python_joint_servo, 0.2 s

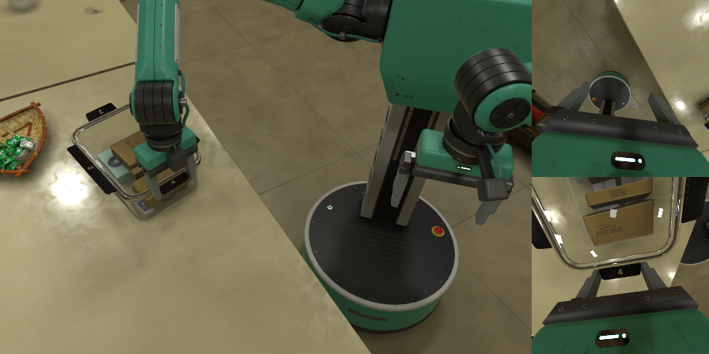R joints -29 113 13 104 -74 69 -38, 500 -520 109, -1 -1 -100, -85 53 0, 72. L joints 110 10 -89 81 -71 97 -108, 576 -43 294, 0 0 -100, 0 -100 0, 110. Torso joints 615. Camera 1029 -186 799, -65 -17 -75, -27 96 1
right.servo_j([-0.499, 1.978, 0.228, 1.821, -1.289, 1.206, -0.669])
right.gripper.move(0.072)
left.servo_j([1.919, 0.181, -1.556, 1.421, -1.244, 1.696, -1.878])
left.gripper.move(0.110)
torso.move(0.615)

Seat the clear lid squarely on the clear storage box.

right.servo_j([-0.499, 1.967, 0.226, 1.820, -1.288, 1.199, -0.677])
right.gripper.move(0.088)
left.servo_j([1.919, 0.179, -1.556, 1.417, -1.244, 1.697, -1.880])
